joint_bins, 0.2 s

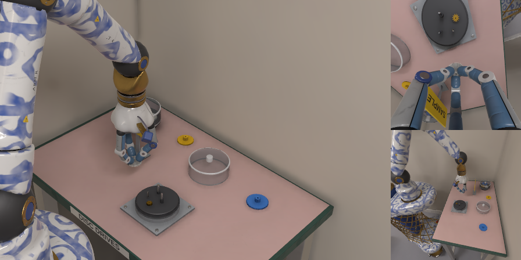R joints -26 24 -18 117 12 40 -122, 454 75 99, 0 0 -100, -53 85 0, 7, tips 0 -12 146, 10 6 146, -9 5 146. Torso joints 521. Base. Camera -305 -636 939, 65 47 -59, 60 -80 3

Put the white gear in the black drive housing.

149 120 130 142 124 123 95 0 128 128 128 128 128 128 128 128 128 128 128 128 128
